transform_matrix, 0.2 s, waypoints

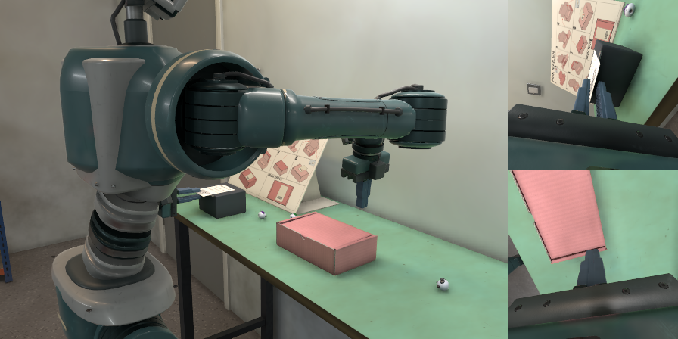R 533 -72 153, 9 14 -99, 100 -2 9, 0. L 361 449 76, 100 -3 -5, -5 0 -100, 11. Base. Camera -277 -779 504, 56 79 -25, 82 -58 -1
right matrix: 0.006 0.996 0.093 0.533 0.990 -0.019 0.139 -0.072 0.140 0.091 -0.986 0.153; gripper: 0.000
left matrix: -0.026 -0.049 0.998 0.361 -1.000 0.004 -0.026 0.449 -0.002 -0.999 -0.049 0.076; gripper: 0.011
base: 0.000 0.000 0.000

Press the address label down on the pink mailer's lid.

right matrix: 0.007 0.996 0.093 0.533 0.990 -0.020 0.138 -0.072 0.139 0.091 -0.986 0.153; gripper: 0.002
left matrix: -0.025 -0.037 0.999 0.372 -1.000 0.009 -0.025 0.448 -0.008 -0.999 -0.037 0.075; gripper: 0.000
